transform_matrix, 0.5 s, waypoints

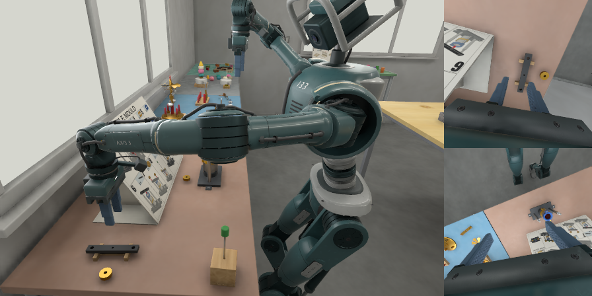R 329 -179 392, 0 0 -100, 0 100 0, 110. L 571 367 117, -1 0 -100, -16 99 0, 40. Base. Camera 216 826 558, 15 -89 -44, -98 -18 2
right matrix: -1.000 -0.001 -0.005 0.329 -0.001 1.000 -0.005 -0.179 0.005 -0.005 -1.000 0.392; gripper: 0.110
left matrix: -0.987 -0.158 -0.011 0.571 -0.158 0.987 -0.004 0.367 0.012 -0.003 -1.000 0.117; gripper: 0.040
base: 0.000 0.000 0.000

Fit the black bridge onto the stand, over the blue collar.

left matrix: -0.980 -0.197 -0.004 0.579 -0.197 0.980 -0.004 0.389 0.005 -0.003 -1.000 0.044
